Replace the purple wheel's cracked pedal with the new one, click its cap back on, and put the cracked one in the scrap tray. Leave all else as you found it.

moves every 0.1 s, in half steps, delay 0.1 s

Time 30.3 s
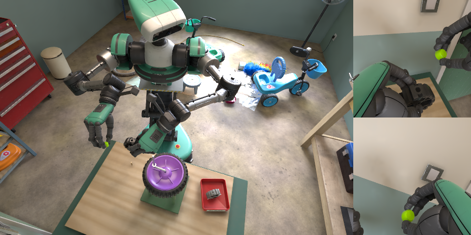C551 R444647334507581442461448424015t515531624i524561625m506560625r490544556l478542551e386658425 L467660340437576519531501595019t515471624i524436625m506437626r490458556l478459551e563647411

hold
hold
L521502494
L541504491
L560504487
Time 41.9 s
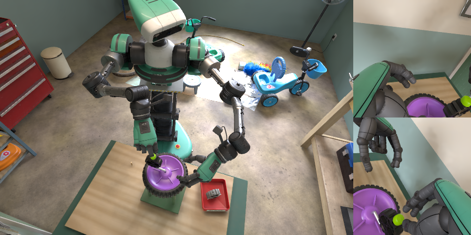C551 R483662339502600492527492404019t515529624i525562627m507563626r490540563l479539557e413650414 L513670322427564524531500595059t515490624i524416625m507416626r490460566l479461559e571657415

R489476541469500490500i499506499r500500501
R492486533477500493500
R495490524482500496500
R497494512
hold
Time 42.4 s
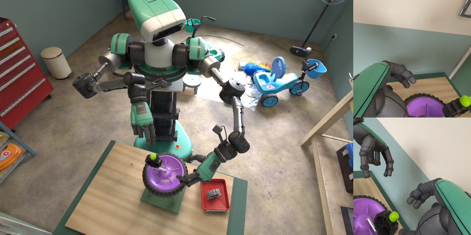C551 R480656347509594468525467409045t515517624i524577625m506577626r490540566l478539559e400656418 L513670323427564524531500595059t515490624i524416625m507416626r490460566l479461560e571657415

hold
hold
hold
hold
hold
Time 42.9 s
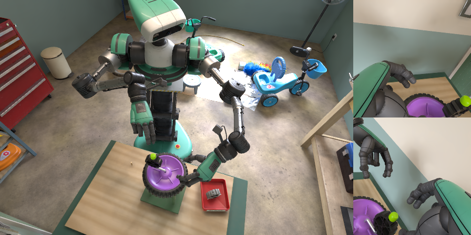C551 R480656348509594467525466409045t515517624i524577625m506577626r490540566l478539559e399656418 L513670322427564524531500595059t515490624i524416625m507416626r490460566l479461560e571657415

hold
hold
hold
hold
hold
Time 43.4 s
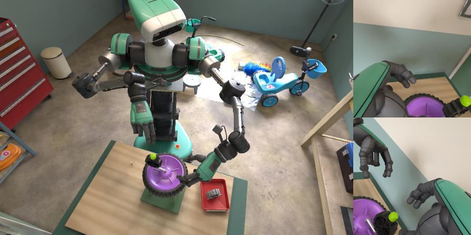C551 R480656348509594467525466409045t515517624i524577625m506577626r490540566l478539559e399656418 L513670323427564524531500595059t515490624i524416625m507416626r490460566l479461559e571657415

done
